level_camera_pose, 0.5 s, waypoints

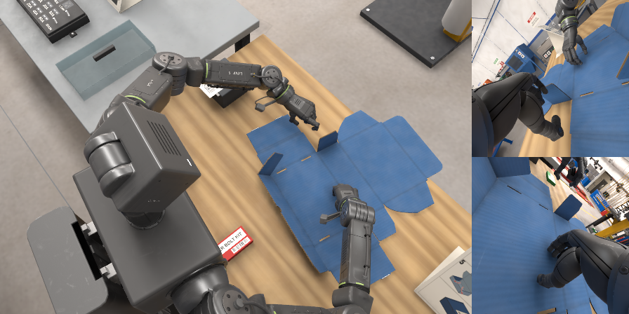R 250 1220 438, 0 100 1, 2 -1 100, 45, tips 11 10 104, 18 70 105, 3 66 105, -10 68 102, -23 70 92. L 167 1161 664, 28 94 -18, -78 33 53, 30, tips 12 -10 91, 13 -69 91, 5 -37 62, -8 -34 56, -18 -33 50. Base. Camera 2034, -4 90 44, 100 4 0
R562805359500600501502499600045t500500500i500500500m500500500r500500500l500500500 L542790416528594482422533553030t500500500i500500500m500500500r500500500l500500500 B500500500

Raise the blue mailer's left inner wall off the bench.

R562809359500600501502499600042t502505500i500501500m500501501 L518802428522596481428529563030t500500499 B501499500
